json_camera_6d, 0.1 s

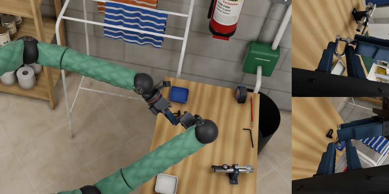R 145 99 1742, -34 -12 93, -64 -70 -32, 19. L 115 99 1768, 62 73 31, 33 11 -94, 23. Camera 1619, 6 -60 -80
{"right": {"position": [0.145, 0.099, 1.742], "rotation": [-0.691, 0.704, -0.161, -0.639, -0.700, -0.317], "gripper": 0.019}, "left": {"position": [0.115, 0.099, 1.768], "rotation": [0.714, -0.679, 0.171, 0.333, 0.114, -0.936], "gripper": 0.023}}

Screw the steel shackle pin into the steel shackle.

{"right": {"position": [0.145, 0.099, 1.742], "rotation": [-0.687, 0.708, -0.163, -0.642, -0.697, -0.319], "gripper": 0.019}, "left": {"position": [0.116, 0.099, 1.767], "rotation": [0.714, -0.679, 0.170, 0.332, 0.115, -0.936], "gripper": 0.000}}
